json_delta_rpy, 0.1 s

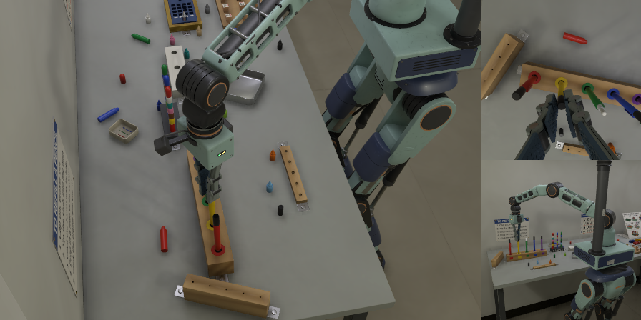R 575 381 957, 0 0 -100, 42 -91 0, 13. Base. Camera 695 1126 1921, -16 -63 -76, -97 24 0

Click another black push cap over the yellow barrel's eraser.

{"arm": {"grip": 0.00}}
